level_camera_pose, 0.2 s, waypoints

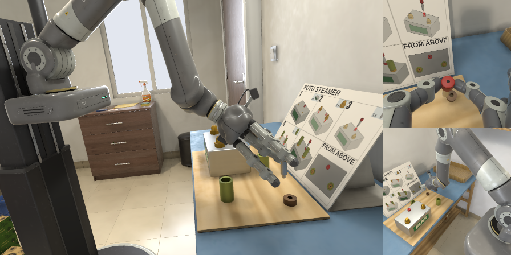R 201 236 536, 77 58 -25, -31 0 -95, 18, tips 0 -21 176, 30 109 169, 0 20 178, -30 110 169. Base. Camera 1179, -3 26 96, 99 11 0
R550559384577558475469500405018t500500500i500500500m500500500r500500500 B500500500

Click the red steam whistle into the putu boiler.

R548551394580558489486500401003t500513495i500494504m500480492r500494503
